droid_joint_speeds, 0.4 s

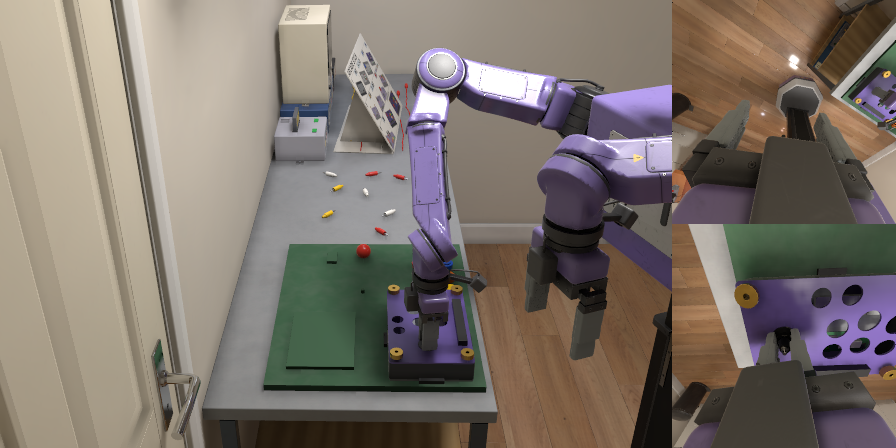R joints 110 31 39 112 -73 -55 99, 425 -157 74, 0 0 -100, -21 -98 0, 20. L joints 162 41 30 111 -18 -93 65, 438 242 392, 0 0 -100, 0 -100 0, 94. Torso joints 826. Base. Camera 939 897 982, -26 -83 -49, -95 32 -2

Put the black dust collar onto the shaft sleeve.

[0.05, 0.01, 0.01, 0.04, 0.03, -0.03, 0.02, 0.57, 0.01, 0.01, 0.00, 0.01, 0.00, 0.00, 0.00, 0.00, 0.000, 0.000, 0.000, 0.000]
